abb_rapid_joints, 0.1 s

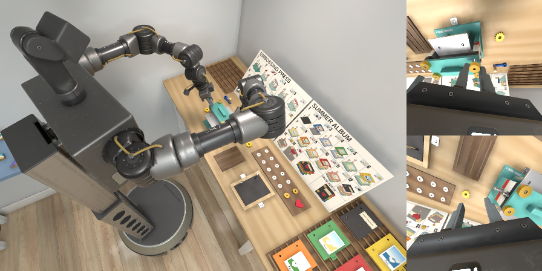R joints 97 28 -118 87 -66 7 132, 569 -259 152, 0 0 -100, -30 95 0, 46. L joints 84 5 -92 83 -70 -18 124, 574 -28 172, 26 -22 -94, 66 76 0, 24. Torso joints 816. Base. Camera 30 -571 1027, 36 41 -84, 72 -70 -4
T_ROB_R: MoveAbsJ [96.9,27.9,-118.0,87.3,-65.7,7.2,131.8], vmax, fine, tool0;
T_ROB_R: g_MoveTo 45.7;
T_ROB_L: MoveAbsJ [83.6,5.0,-92.0,83.2,-70.1,-17.7,123.7], vmax, fine, tool0;
T_ROB_L: g_MoveTo 23.7;
Set_torso [816.4];
Set_base [0.0,0.0,0.0];

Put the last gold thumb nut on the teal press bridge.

T_ROB_L: MoveAbsJ [82.3,5.1,-92.7,82.6,-68.8,-18.6,122.6], vmax, fine, tool0;
T_ROB_L: g_MoveTo 0.2;
Set_base [-0.1,0.0,0.0];
